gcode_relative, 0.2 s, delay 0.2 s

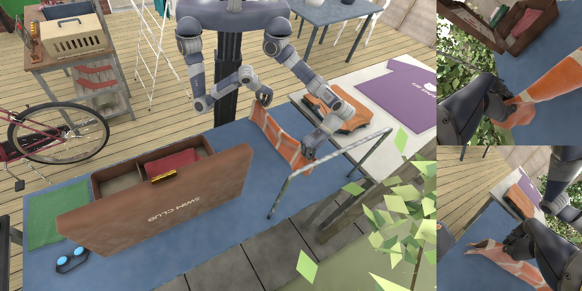R 243 161 975, 11 9 -99, -41 91 3, 0, tips 15 39 125, 22 53 126, 4 52 126, -13 47 122, -28 49 109. L 577 300 970, 14 2 -99, -41 91 -4, 1, tips 15 -29 123, 21 -45 124, 4 -45 124, -13 -47 122, -28 -49 109. Base. Camera 1167 -135 1806, -61 5 -79, 5 100 2

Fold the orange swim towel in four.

T1 G91 G1 X-8.1 Y16.7 Z-3.9
T2 G91 G1 X-8.2 Y17.2 Z-3.3 A0.2 B0.2 C0.0 S0.0
